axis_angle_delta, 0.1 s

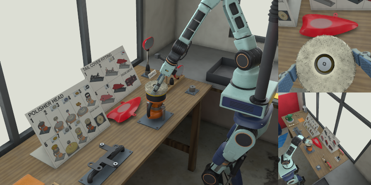R 458 196 209, 42 13 -90, 31 -95 1, 123. Base. Camera -304 1548 1093, 47 -72 -51, -84 -54 -1

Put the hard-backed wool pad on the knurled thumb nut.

position: 0.0 0.0 0.0; gripper: 13.8
